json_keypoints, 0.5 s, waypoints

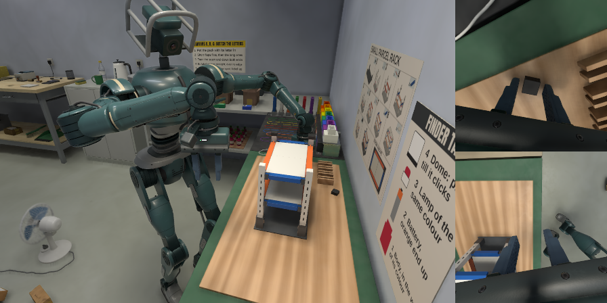R 519 -209 305, 0 0 -100, -75 -66 0, 41. L 399 477 30, 0 1 -100, 99 -13 0, 39. Base. Camera 955 -553 645, -65 62 -45, 70 72 -3
{"right": {"points": [518.7, -209.3, 424.8, 541.9, -189.1, 304.9, 496.2, -229.0, 304.7]}, "left": {"points": [399.0, 476.1, 150.1, 428.4, 473.0, 30.1, 369.7, 480.9, 30.1]}, "base": [0.0, 0.0, 0.000]}

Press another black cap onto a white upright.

{"right": {"points": [518.6, -209.3, 424.8, 542.0, -189.0, 304.9, 495.9, -229.2, 304.7]}, "left": {"points": [398.9, 476.7, 141.5, 408.8, 475.8, 21.5, 388.8, 478.4, 21.5]}, "base": [0.0, 0.1, 0.000]}
